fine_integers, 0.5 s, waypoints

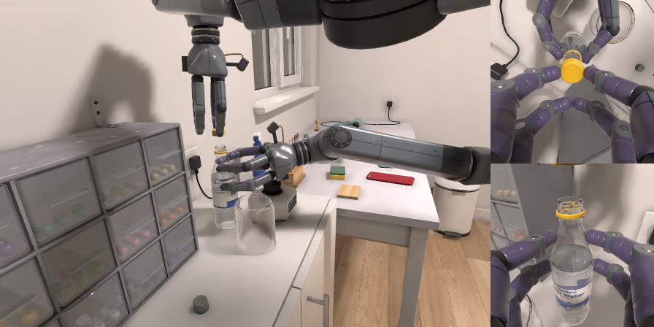R 757 -3 155, 83 54 -14, 54 -84 0, 34, tips 22 -27 175, 22 26 174, -22 36 175, -22 -37 176. L 776 13 270, 6 5 -100, -63 78 0, 26, tips 22 22 176, 22 -23 176, -22 -9 172, -22 10 172. Camera 408 547 390, 44 -84 -32, -89 -44 -7
75680,-328,15457,-20410,-6040,-17718,3356,2215,-2692,17464,2211,2584,17427,-2211,3563,17546,-2211,-3729,17554,77635,1331,26976,-10260,28888,366,2628,2213,2201,17615,2211,-2346,17582,-2211,-888,17248,-2211,987,17238

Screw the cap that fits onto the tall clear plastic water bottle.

75633,-345,15578,-20395,-6037,-17734,1886,2215,-1755,17163,2211,1279,17027,-2211,1337,16987,-2211,-1433,16958,77513,1344,23321,-10256,28883,349,1206,2213,1858,17524,2211,-1808,17475,-2211,-1412,17468,-2211,1598,17476
